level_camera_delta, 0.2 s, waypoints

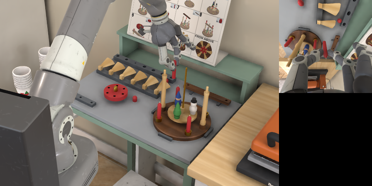R 140 913 1437, 31 95 -6, 47 -10 88, 8, tips 0 -17 175, 30 94 176, 0 14 178, -30 108 170. Camera 1095, 1 59 81, 100 -2 0

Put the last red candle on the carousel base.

R515500486500518500492t500508497i500500500m500488495r500501499
